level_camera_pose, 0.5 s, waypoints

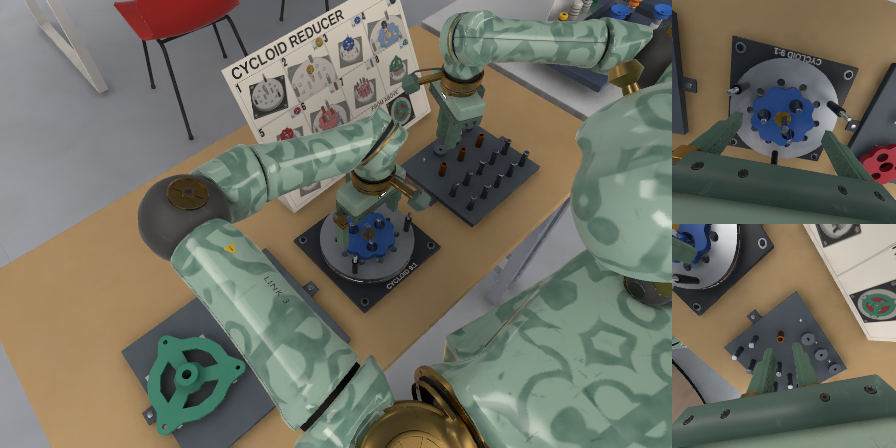R 198 637 624, 0 100 0, -31 0 95, 25. L 44 676 454, -1 100 1, -75 0 -66, 110. Base. Camera 754, -2 83 56, 100 2 0
R549659406500600500469500595025 L511669364499600501425500434110 B500500500

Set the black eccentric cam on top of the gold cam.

L491661365500600501472501404040
